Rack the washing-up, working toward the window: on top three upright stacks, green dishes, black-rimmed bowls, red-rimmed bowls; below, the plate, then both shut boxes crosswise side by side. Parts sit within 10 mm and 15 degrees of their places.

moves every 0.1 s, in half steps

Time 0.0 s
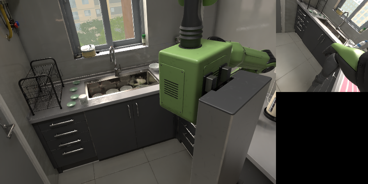C530 R575681492500600500435500576096t515488623i521606624m504606625r487607622e641584451

hold
E508499
E529497
E559495
E592492
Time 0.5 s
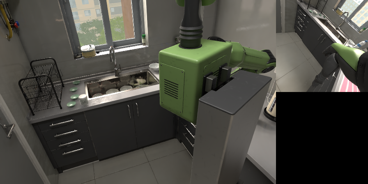C530 R575681492500600500435500576096t515488623i521606624m504606625r487607622e641584451

E621489
E642487
E652485
E652486
E641487
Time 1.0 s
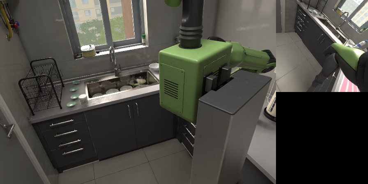C530 R575681492500600500435500576096t515488623i521606624m504606625r487607622e641584451

E620489
E590491
E555495
hold
hold
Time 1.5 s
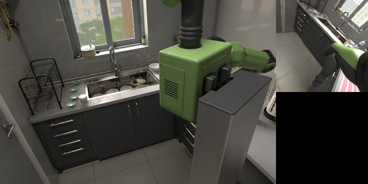C530 R575681492500600500435500576096t515488623i521606624m504606625r487607622e641584451

hold
hold
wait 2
R491496508503504500500
R477488519508510500500
R459480536514516503500
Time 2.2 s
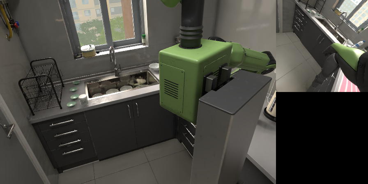C530 R573680494500600503438498578096t515488623i521606624m504606625r487607622e641586450

R445472550520520503500
R435466559523524503500
R426464565520524503500
R422466566517522503500
R419466569513520502500
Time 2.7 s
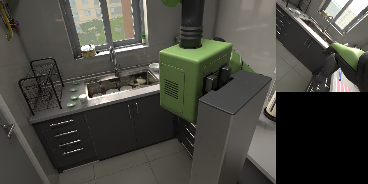C530 R558672508499598519454483587096t515488623i521606624m504606625r487607622e629611441

R419466569508516500500
R418464570504514499500
R418466567500510500500
R418468567497508500500
R416470566494506500500
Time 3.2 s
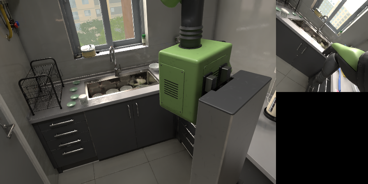C530 R534663528502597522466480592096t515488623i521606624m504606625r487607622e597632447

R416470566492504500500
R416472563492500500500
R413472563489498500500
R413474563487498501500
R414474560487498501500
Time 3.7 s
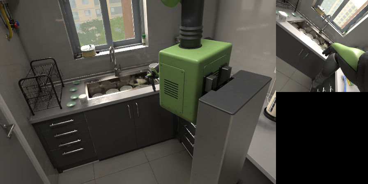C530 R510656544503599512467490594096t515488623i521606624m504606625r487607622e565630462

R414474560487496501500
R414474560489494503500
R419478555491494503500
R428482546491496503500
R450486534494498503500
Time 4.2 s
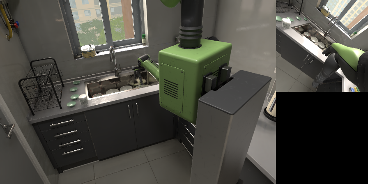C530 R488650559501600501463500593096t515488623i521606624m504606625r487607622e540613477

R470490520499498501500
R487496510
R494498503501500501500
hold
hold
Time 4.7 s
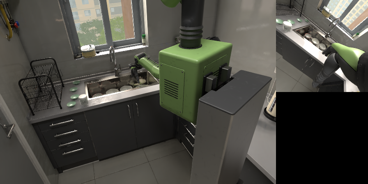C530 R484649562500600500461500592096t515488623i521606624m504606625r487607622e536608480

hold
B504500495
B512500487
B521500477
R500504506 B529499468
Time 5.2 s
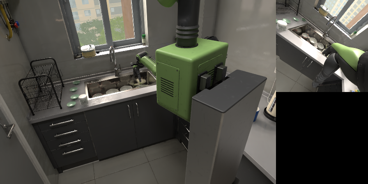C530 R489648568500600500466499594096t515488623i521606624m504606625r487607622e537608483

B537499458
R502504504 B544498451
B551497445
B557497438
R500502503 B561496434
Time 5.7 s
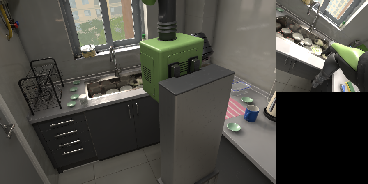C530 R513649598500600500486500599096t515488623i521606624m504606625r487607622e543608503

B565496428
B569495425
B570495424
B571495422
B571495424
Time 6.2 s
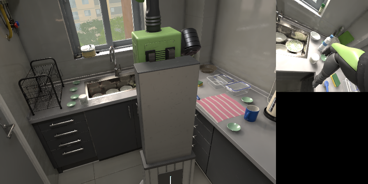C530 R557649630500600500514500599096t515488623i521606624m504606625r487607622e558608530

B570495424
B568495426
B564495430
B560496435
B555496442
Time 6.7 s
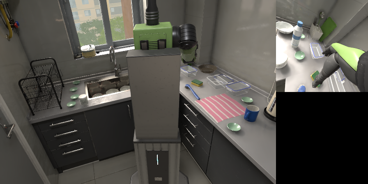C530 R605649648500600500540500592096t515488623i521606624m504606625r487607622e580608551

B549497448
B542497456
B534498464
B526498473
R498496496 B518499482
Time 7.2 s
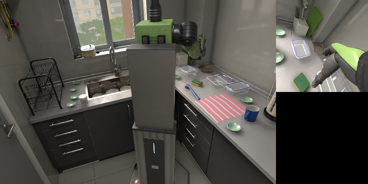C530 R633649652500600500553500585096t515488623i521606624m504606625r487607622e595608561

R496496497 B510499490
B503499494
R496498499 B499499486
B499499472
R504498497 B500499457
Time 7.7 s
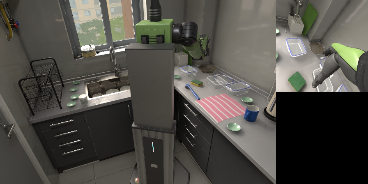C530 R641649646500600500558500582096t515488623i521606624m504606625r487607622e599608559

R508500497 B500499446
B500499438
B500499431
R497498499 B500499427
B500499425
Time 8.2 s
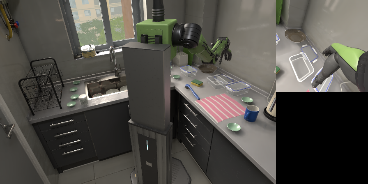C530 R675649612500600500576500565096t515488623i521606624m504606625r487607622e612608539

B500499424
B499499427
B499499432
B499499439
B499499449
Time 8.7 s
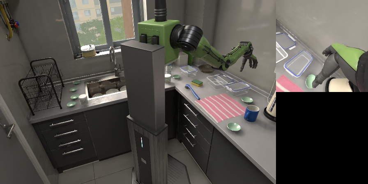C530 R699649569500600500590500544096t515488623i521606624m504606625r487607622e620608514

B499499461
R500500503 B499499474
B500499488
R498500504
hold
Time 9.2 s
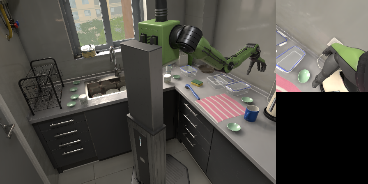C530 R703649557500600500593500538096t515488623i521606624m504606625r487607622e621608505

hold
hold
hold
R500502500 B500500500
R499508501e500508500
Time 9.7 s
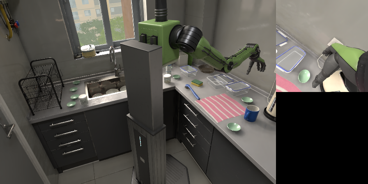C530 R703649557500600500593500538096t515488623i521606624m504606625r487607622e621608505

R499518501e500518500
R499530501e500530500
R500540500e500538500
R500548500e500542500
R500550500e500542500
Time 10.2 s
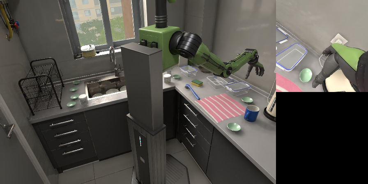C530 R703659557500600500592500538096t515488623i521606624m504606625r487607622e621616505

R500546500e500542500
R500542500e500542500
R500540500e500542500
R500540500e500542500
R500542500e500542500
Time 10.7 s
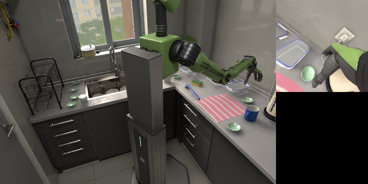C530 R703671557500600500592500538096t515488623i521606624m504606625r487607622e621628505

R500540500e500542500
R499540501e500542500
R499540501e500542500
R500542500e500542500
R500544500e500542500
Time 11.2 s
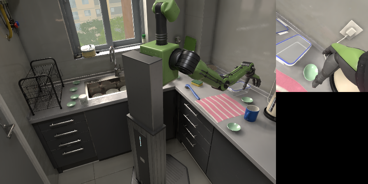C530 R703682557500600500592500538096t515488623i521606624m504606625r487607622e621639505

R500542500e500542500
R499542501e500542500
R499540501e500542500
R500540500e500540500
R500536500e500538500
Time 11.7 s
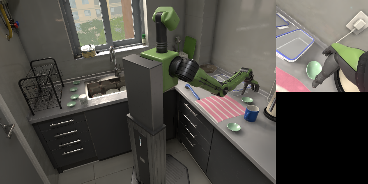C530 R703694557500600500592500538096t515488623i521606624m504606625r487607622e621650505

R500528500e501538501
R500516500e501528501
hold
hold
hold
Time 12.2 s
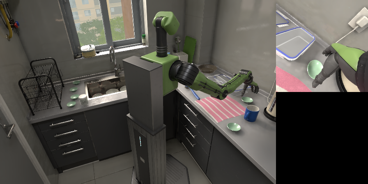C530 R703696557500600500592500538096t515488623i521606624m504606625r487607622e621656505

hold
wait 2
Ri501500500r500487501
Ri502500500m501500500r500460494
Ri502500500m502500500r502440468
Rm502500500r503451451
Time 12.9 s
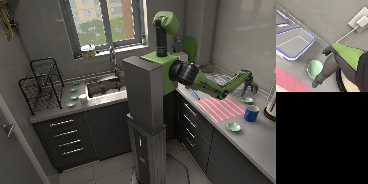C530 R703696557500600500593500538096t515488623i523605624m505606625r487562612e621656505

Rr503478454
hold
hold
R503506497t500501500i500497501m500498500
R507512496500502500500t500504501i500495501
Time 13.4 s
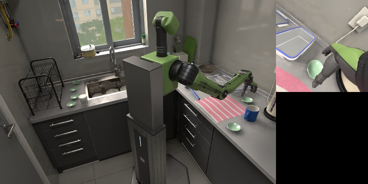C530 R703697557500600500593500538096t515488623i523605625m506606625r490540566e621656505

R507514496t500516504i500491503m500491501r500500498
R504514496t500502501i501500500m500497500r500500499
Rr500500501
R501504499i500503499r500500501
Rm500501500
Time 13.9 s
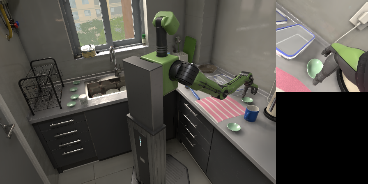C530 R704700556500600500593500537094t515492624i524602625m506602625r490540566e621655505

R500500500
R500502500
R500512500
R500524500
R499538501
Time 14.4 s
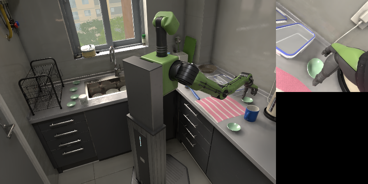C530 R705702556500600500593500537095t515492624i524602625m506602625r490540566e621655505

R499546501500498500500
R500540500
R500528500
hold
hold
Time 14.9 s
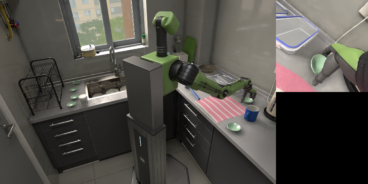C530 R705711556500600500592500538095t515492624i524602625m506602625r490540566e621655506

R500500500
hold
Rt500504500i500496500m500496500
Rt500512500i500488500m500489500
Rt500512500i500488500m500488500
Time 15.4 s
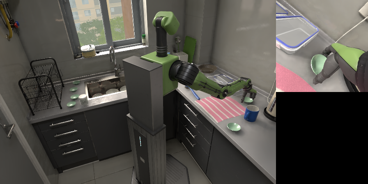C530 R705711556500600500592500538084t515497625i523596626m506597626r490540566e621655506

Rt500511500i500489500m500488500
Rt500501500i501500500m500497500
Rt500509501i500497501r500500499
Rt501519500i499493500m500496499r500500497
Rt501524499i499489500m500492499
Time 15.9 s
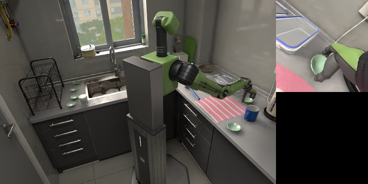C530 R705711556500600500592500538073t515503625i524592626m506591625r490540565e621655506

Rt501522499i499488500m500490499r500500497
Rt501522499i499486500m500488499r500500497
Rr500500497
Rr500500497
R500498500
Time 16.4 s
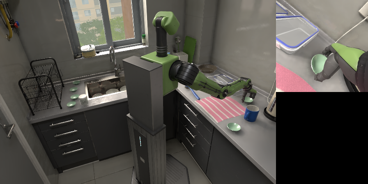C530 R705711556500600500592500538071t515504625i524591625m506590625r490540560e621655506

R500488500r500501497
R500478500
R500470500
R499462499r500501499
R499446499500502500500
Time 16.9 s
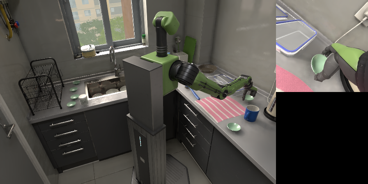C530 R705705556500600500593500538071t515504625i524591625m506590625r490541557e621656505

R497432494499504501500
R488426476499508501500r499501499
R477430456500512500500
R469442441500516500500
R466452438500518500500
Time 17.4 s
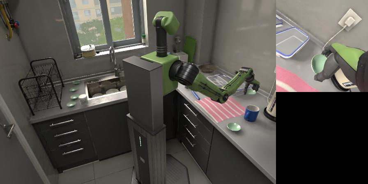C530 R700687548500600500596500529071t515504625i524591625m506589625r489543556e620660499

R473466451499514501500
R482480467499510501500
R492490483
hold
hold
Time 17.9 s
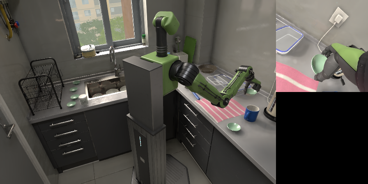C530 R696682540500600500598500522071t515504625i524591625m506589625r489543556e619663493

hold
B500500502
B500500508
B500500517
R499500501 B500500528
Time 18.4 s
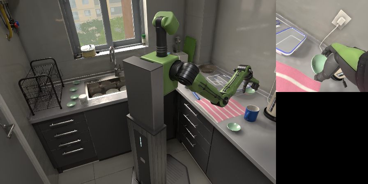C530 R695682546500600500597500525071t515504625i524591625m506589625r489543556e619663496

R498500504 B500500537
B500500545
B500500552
B500500559
R498500501 B500500565
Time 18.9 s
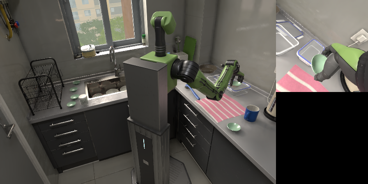C530 R682682578500600500590500543071t515504625i524591625m506589625r489543556e617663513

B500500570
B500500574
R498498501 B500500578
B500500581
B500500583
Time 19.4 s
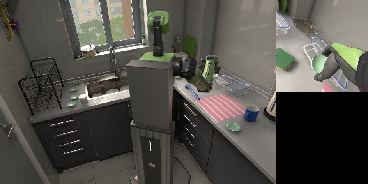C530 R652682621500600500574500567071t515504625i524591625m506589625r489543556e609663540

B500500583
B501500582
B501500580
B500500578
B500500574
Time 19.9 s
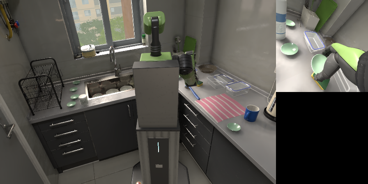C530 R608682655500600499551500586071t515504625i524591625m506589625r489543556e591663565

B500500568
B500500562
B500500556
R500500500 B500500549
B500500541
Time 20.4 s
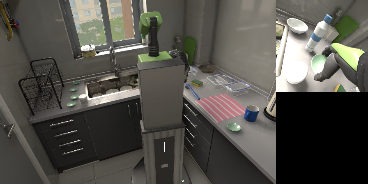C530 R575682669500600500533500594071t515504625i524591625m506589625r489543556e574663579

B500500532
R501498498 B500500524
R502498499 B500500514
R503500499 B500500505
hold
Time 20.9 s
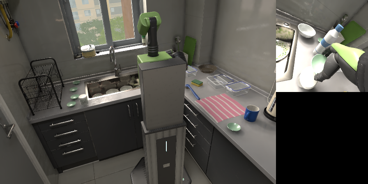C530 R562682673500600500526500597071t515504625i524591625m506589625r489543556e568663583

hold
hold
Ri498486501m501490499
E490501
E467503
E440506
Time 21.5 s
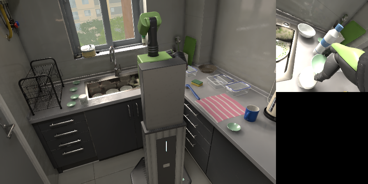C530 R562682673500600500526500597071t515504625i524591626m507590625r489543556e568663583

E424507
E431507
E455504
hold
hold
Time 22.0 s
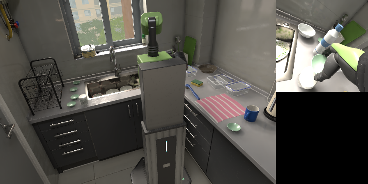C530 R562682673500600500526500597071t515504625i524591626m507590625r489543556e568663583

hold
hold
hold
hold
R512502504500504500500
R526506507500508500500
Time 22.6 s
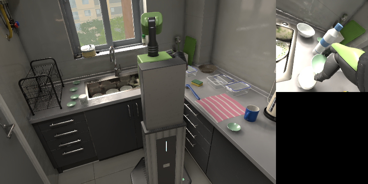C530 R564683673500600500528500596071t515504625i524591626m507590625r489543556e568663583

R544510515502514502500
R561518522502520502500
R569530530502520502500
R571540534500518502500
R559548534500514502500
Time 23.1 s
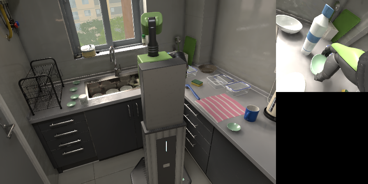C530 R580690681498600500543500590071t515504625i524591626m507590625r489543556e574659586

R545550529500508502500
R529544519
R516530509
R506514502502500500500
hold
